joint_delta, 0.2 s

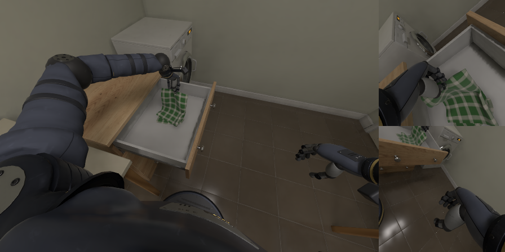R joints 36 104 -49 139 80 -38 15, 365 -307 883, 0 0 -100, 86 51 0, 40, tips 14 19 124, 21 74 125, 4 75 125, -12 75 122, -28 77 109. L joints 90 43 -106 75 77 -52 40, 660 287 803, -18 -1 -98, -98 -1 18, 0, tips 17 -46 121, 23 -61 126, 4 -60 125, -13 -55 122, -28 -56 110. Torso joints 602. Base. Head 18 55. Camera 119 22 1302, 55 18 -82, 31 -95 0

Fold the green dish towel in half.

R500499500500500500500499t500500500i500500500r500500500l500500500 L493492502483504505491500t503471483i497521490m501511495r501500500l500500500 B500500500 E500500
